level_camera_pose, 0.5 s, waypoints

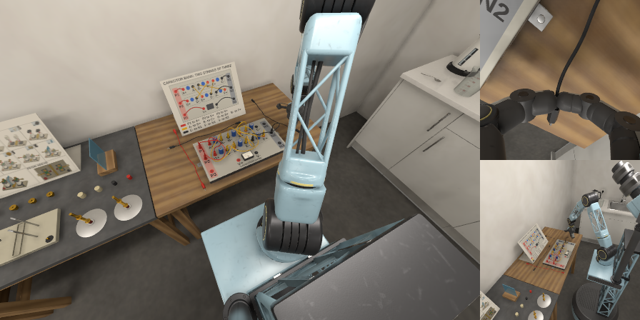R 300 730 707, 13 99 1, 43 -7 90, 0, tips 0 -15 158, 30 124 158, 0 6 161, -30 127 155. Base. Camera 789, 0 83 56, 100 0 0
R575683427513599501543493590000t500500500i500500500m500500500r500500500 B500500500

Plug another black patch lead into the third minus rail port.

R567648424482597515539493592000t500503499i500504496m500494497
